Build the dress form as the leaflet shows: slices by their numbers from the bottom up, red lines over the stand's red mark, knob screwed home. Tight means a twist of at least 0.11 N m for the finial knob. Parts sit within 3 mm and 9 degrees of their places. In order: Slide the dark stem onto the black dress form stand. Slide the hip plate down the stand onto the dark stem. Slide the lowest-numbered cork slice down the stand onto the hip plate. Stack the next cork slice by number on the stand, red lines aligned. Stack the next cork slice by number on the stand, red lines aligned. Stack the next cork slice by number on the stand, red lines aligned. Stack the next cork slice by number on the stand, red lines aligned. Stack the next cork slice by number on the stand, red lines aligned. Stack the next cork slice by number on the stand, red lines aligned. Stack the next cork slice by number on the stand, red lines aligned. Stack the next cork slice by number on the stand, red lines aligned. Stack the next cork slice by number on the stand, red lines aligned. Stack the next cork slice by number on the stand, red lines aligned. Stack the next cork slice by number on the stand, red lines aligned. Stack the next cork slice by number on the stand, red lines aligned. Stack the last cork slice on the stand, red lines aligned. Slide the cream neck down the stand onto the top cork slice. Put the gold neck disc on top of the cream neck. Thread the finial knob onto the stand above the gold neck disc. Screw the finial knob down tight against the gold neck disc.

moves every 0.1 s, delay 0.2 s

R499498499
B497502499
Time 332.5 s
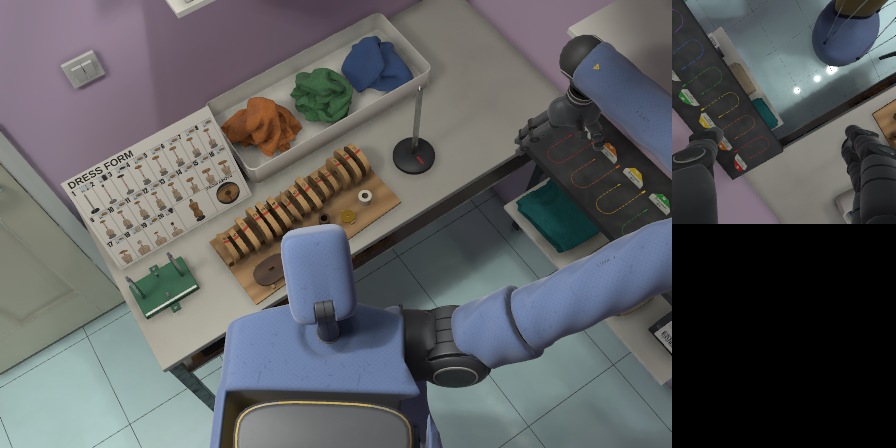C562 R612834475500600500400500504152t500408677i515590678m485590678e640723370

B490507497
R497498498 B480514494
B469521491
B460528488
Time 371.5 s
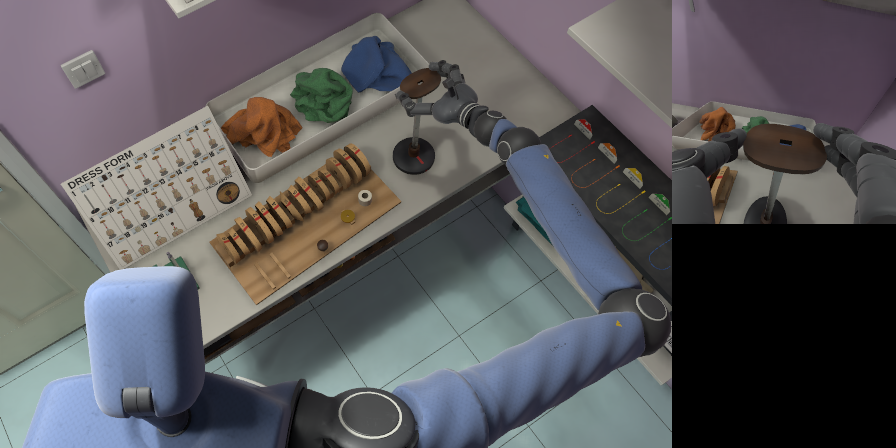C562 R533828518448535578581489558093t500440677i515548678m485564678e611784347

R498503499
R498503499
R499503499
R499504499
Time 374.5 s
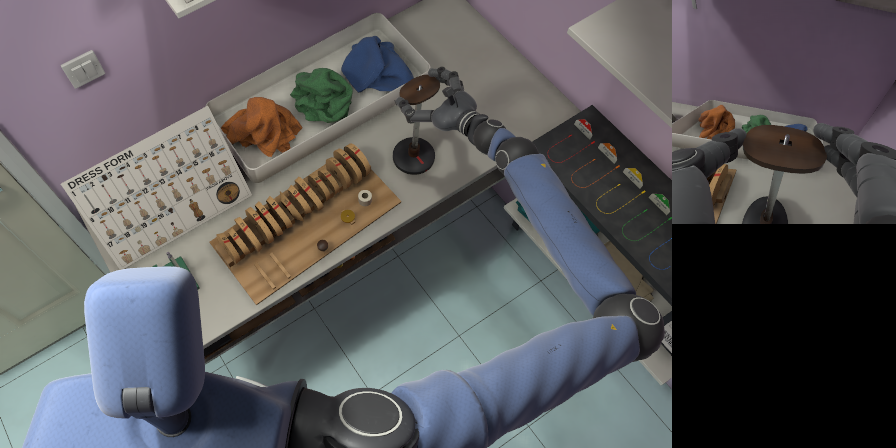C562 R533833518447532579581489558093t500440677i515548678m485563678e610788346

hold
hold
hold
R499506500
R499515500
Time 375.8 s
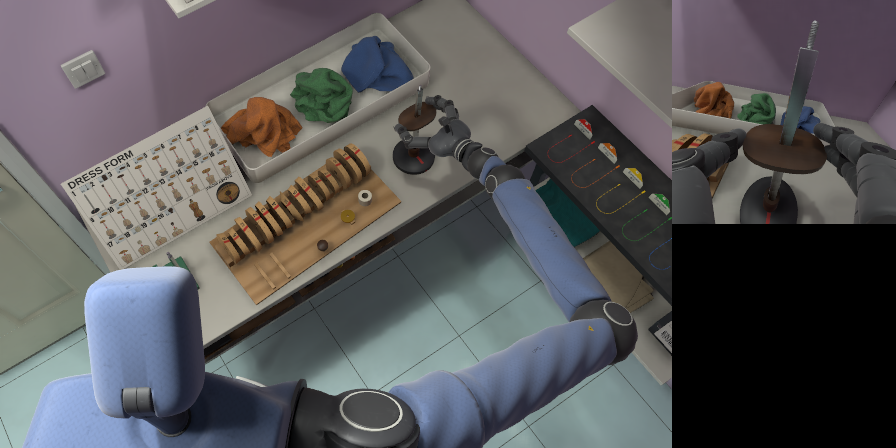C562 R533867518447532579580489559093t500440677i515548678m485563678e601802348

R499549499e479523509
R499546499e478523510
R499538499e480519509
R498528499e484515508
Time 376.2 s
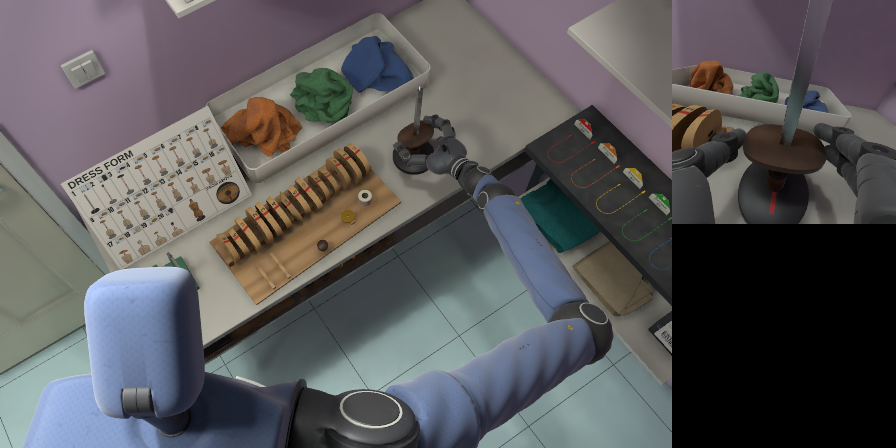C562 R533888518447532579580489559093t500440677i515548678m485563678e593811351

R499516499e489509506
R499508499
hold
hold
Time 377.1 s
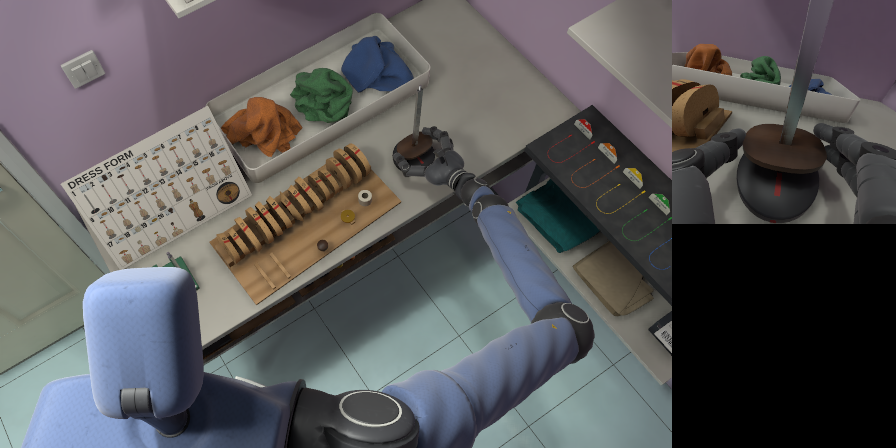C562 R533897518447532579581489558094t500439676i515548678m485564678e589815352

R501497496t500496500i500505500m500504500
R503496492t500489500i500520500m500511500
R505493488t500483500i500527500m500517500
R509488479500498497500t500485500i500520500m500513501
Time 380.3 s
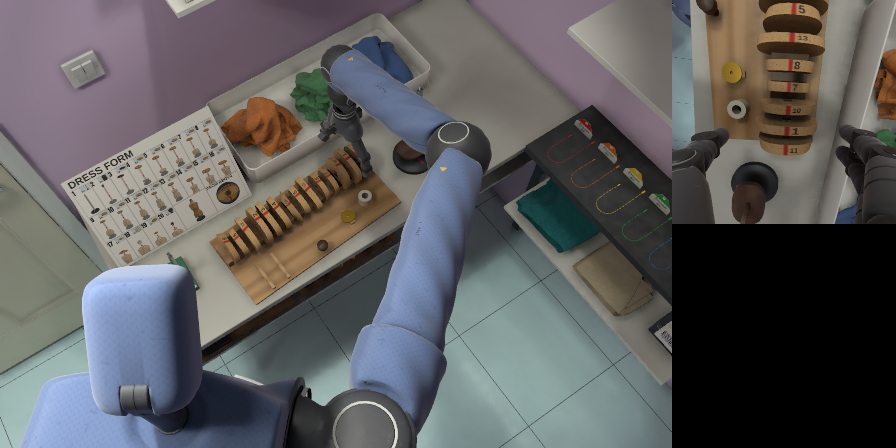C562 R485882505500600500440500580143t500416677i515582678m485582678e538757419

hold
hold
R500498499
hold
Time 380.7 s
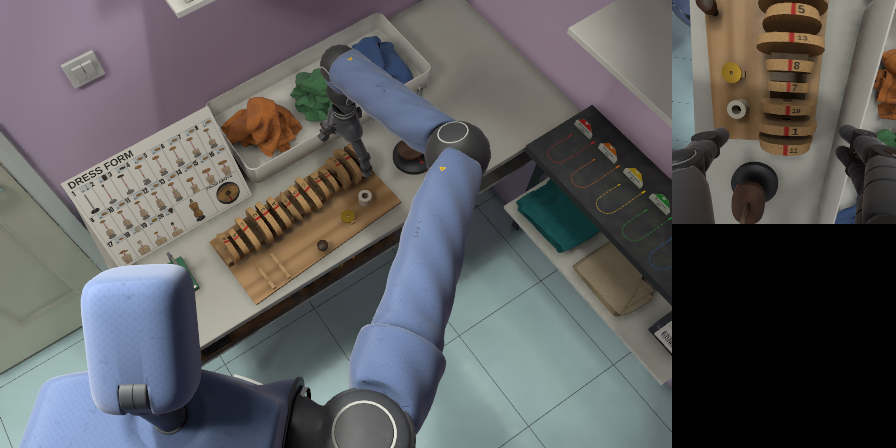C562 R485882505500600500441500580143t500416677i515582678m485582678e538756419

hold
hold
R499509499499500502500t500508500i500492500m500492500
R499520500498499503500t500512500i500488500m500488500
R499533500498499503500i500489500m500489500e482522502
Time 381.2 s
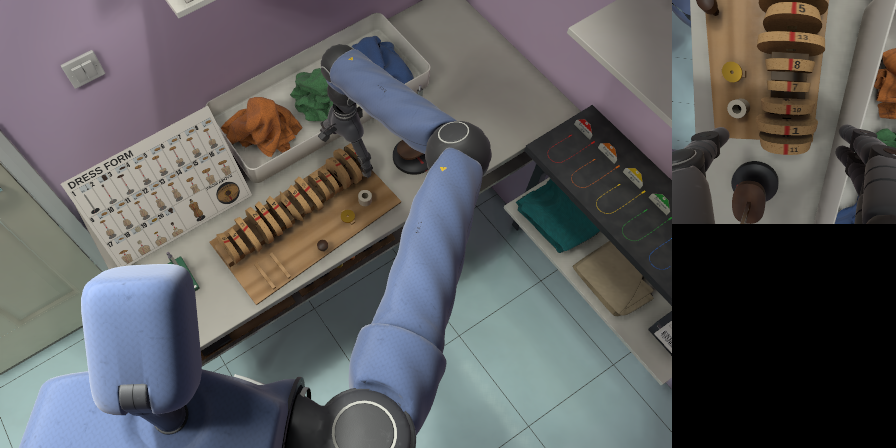C562 R485882505500600500441500580142t500417677i515582678m485582678e538757419

R498537501499500502500t500507500i500489500m500489500
R499532499499500501500t500505500i500489500m500488500
R499521499t500505500i500489500m500488500
R500509498501500500500t500506500i500501500m500495500
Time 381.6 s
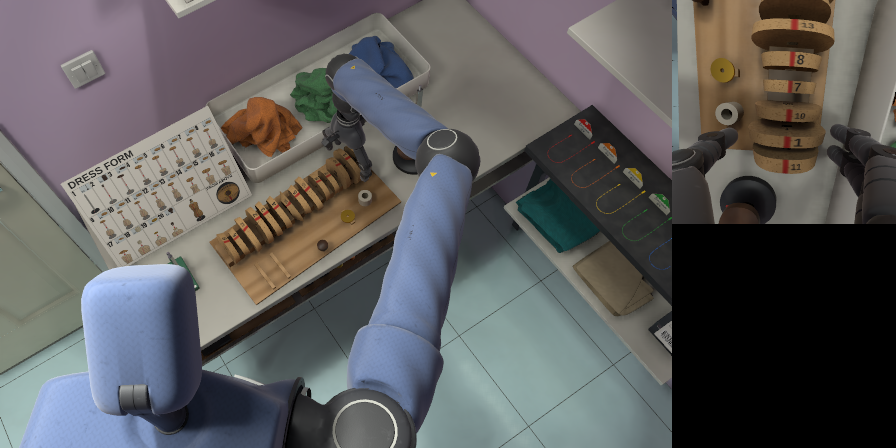C562 R485896506496600497440500580115t500429677i515567678m485567678e532766419

Rt500508500m500502500
R501499498t500498500i500497500m500499500
Rt500499500i500490500m500495500
Rt500500501i500488500m500492500
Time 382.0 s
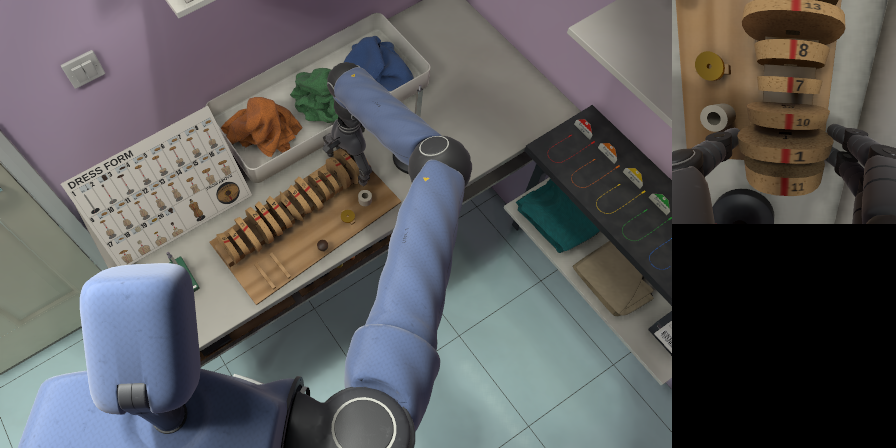C562 R485900506495600497440500580107t500435677i515567678m485561678e532768419

Rt500503501i500492501
Rt500507500i500491501m500494500
Rt500508500
Ri500491500
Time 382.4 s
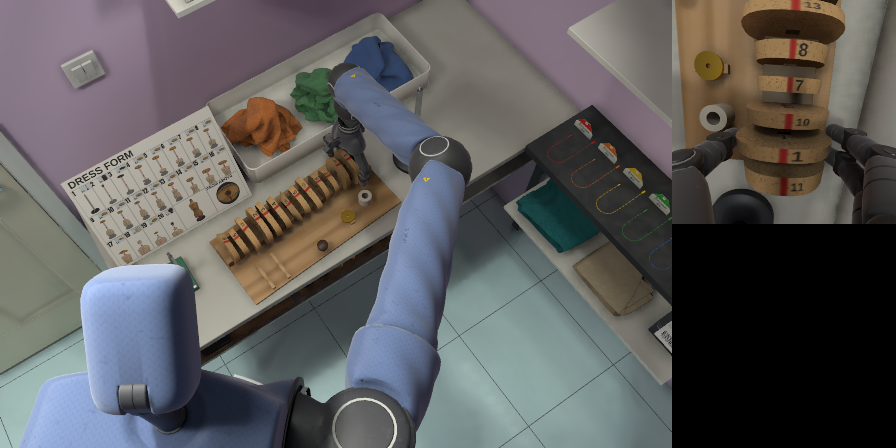C562 R485900506495600497440500580105t500433677i515564678m485557678e532768419

Ri500490500
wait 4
R499496499
R499492499
R499481499
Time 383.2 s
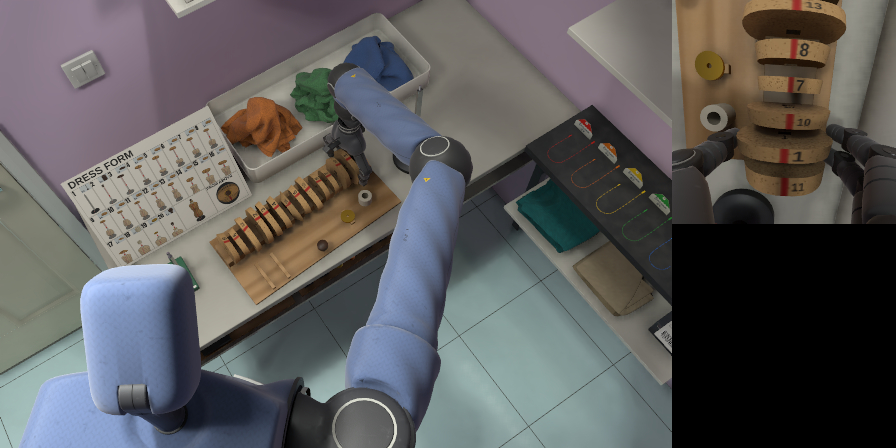C562 R485900506495600497440500580103t500434677i515564678m485556678e532768419

R500469499
R500455499500501501500
R502446499500503504500e520472498
R505441499501508510500e537474489
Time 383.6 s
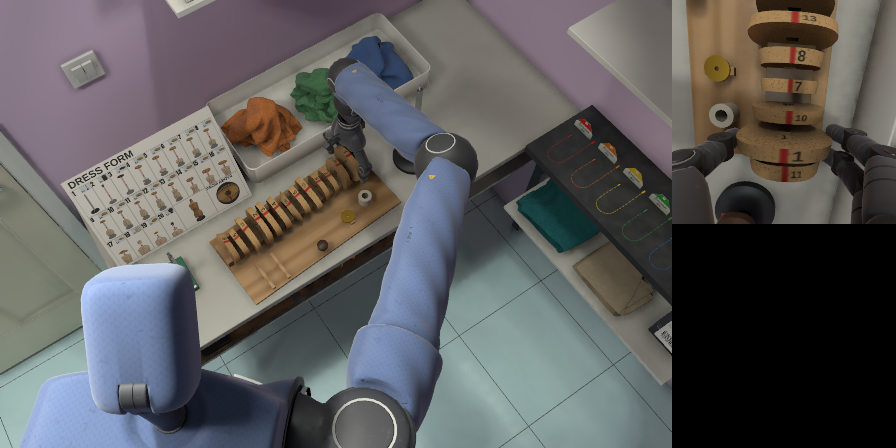C562 R485891506495600497440499580103t500434677i515564677m485555678e537761418

R510439500503512516500e553481480
R514444500504516521500e564490468
R515449500504518524500e564502462
R516452500504520526500e564512454
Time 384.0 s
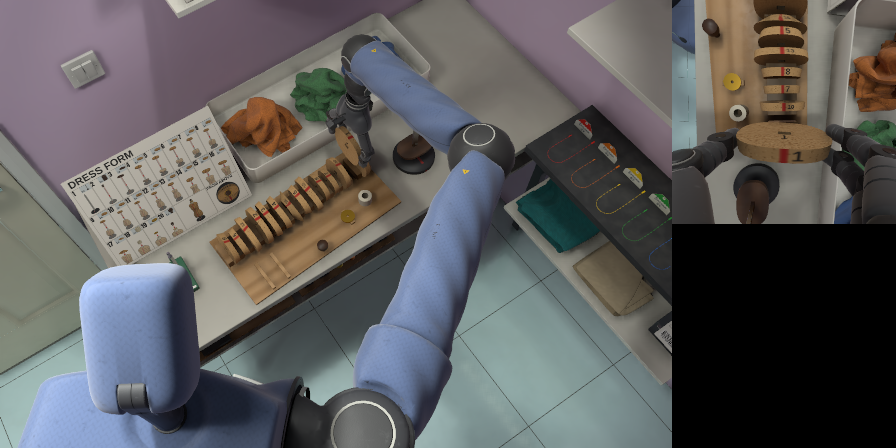C562 R487870506483599501449491585103t500434677i515564677m485555678e552753414

R516452501505521528500
R518452501506521529500
R524451501506522531500
R531451503507524532500
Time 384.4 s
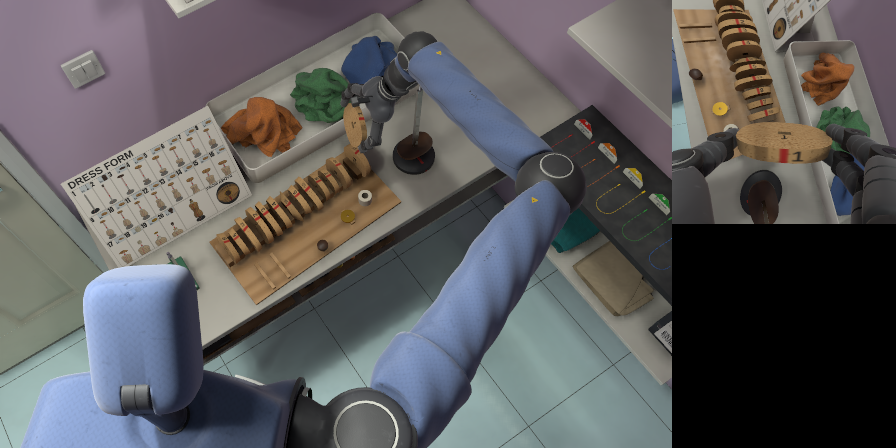C562 R493849507453587515481473594103t500434677i515564677m485555678e579755396

R539455504507524532500e543540432
R542460504507523532500e534540435
R541470505507522530500e523543442
R537479506507521529500e514545448
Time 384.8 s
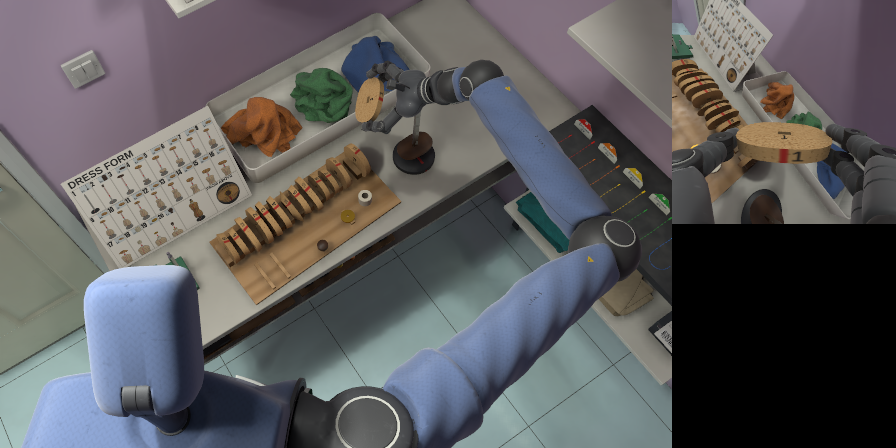C562 R507827510430556544530468590103t500434677i515564677m485555678e604772365

R533490507507520527500
R529502506507519525500
R526510506506518523500
R523517506506517522500
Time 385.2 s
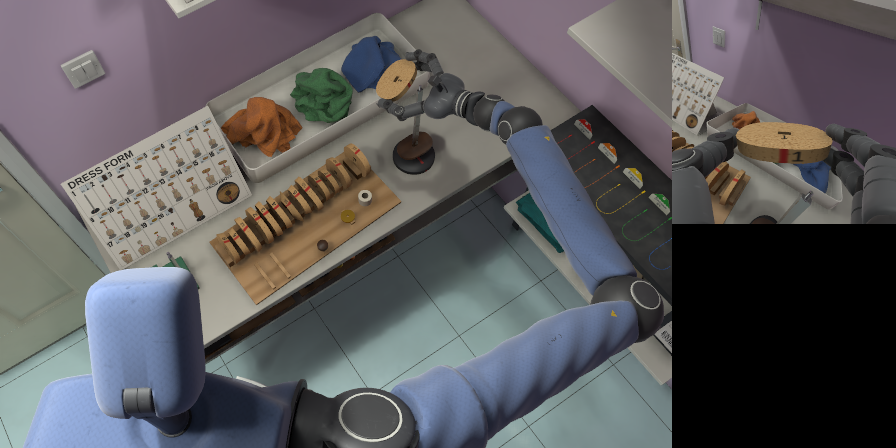C562 R521819514429529564561478576103t500434677i515564677m485555678e609784351

R519522506505516519500
R512522504504512514500
R506513502503507508500e488521495
R501506500
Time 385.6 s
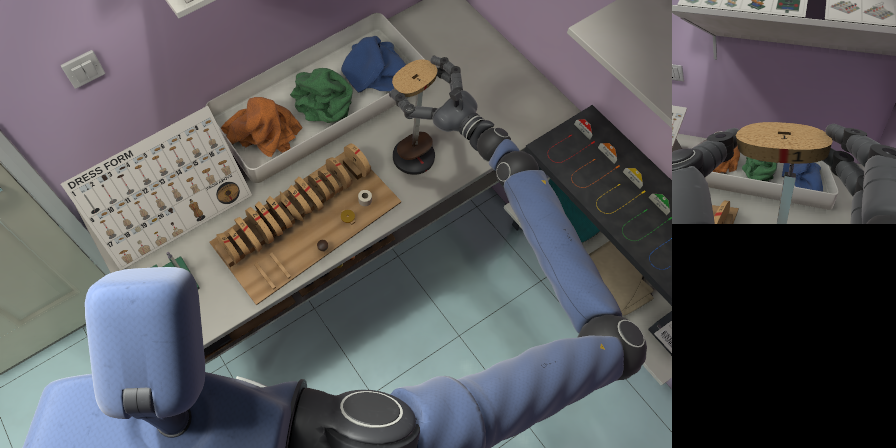C562 R531824517441506580580496559103t500434677i515564677m485555678e605803340

hold
hold
R499499499
hold
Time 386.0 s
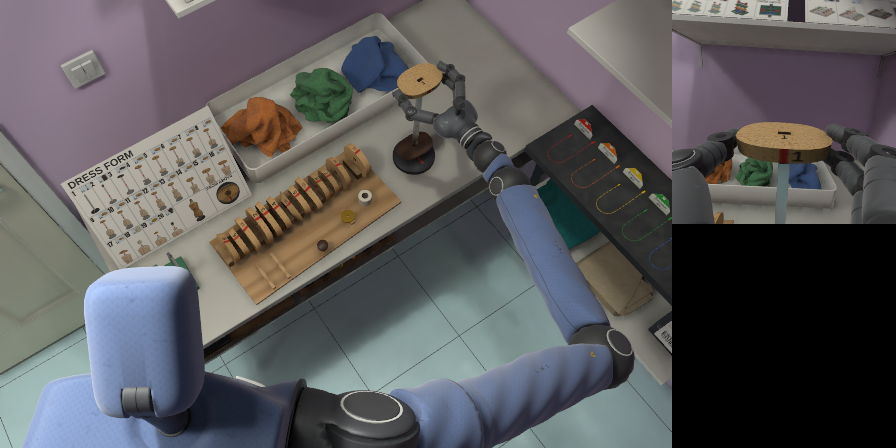C562 R533828518445500584584500555103t500434677i515564677m485555678e602808338

hold
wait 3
R497498499
hold
hold
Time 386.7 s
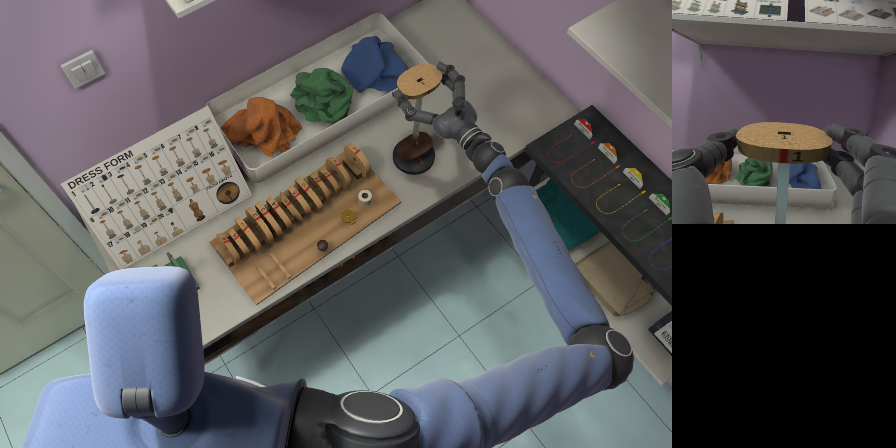C562 R533828518446500584584500554103t500434677i515564677m485555678e602808338

hold
R499499500
R500500500
R501501500500499499500
R501502499
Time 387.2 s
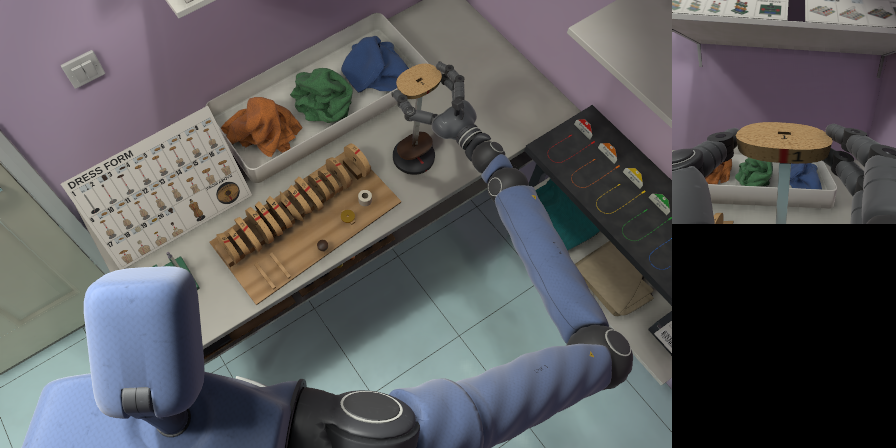C562 R533829518446500584584500554103t500434677i515564677m485555678e602808338

R500503499
R498504499
R498503499
R499503499
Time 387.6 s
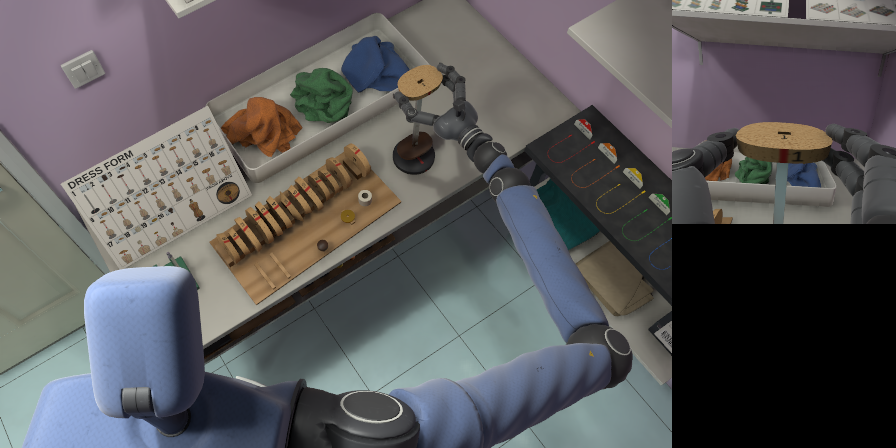C562 R534830518445500584584500555103t500434677i515564677m485555678e602808339

R499504499
R499504499
R499504499
R499504499
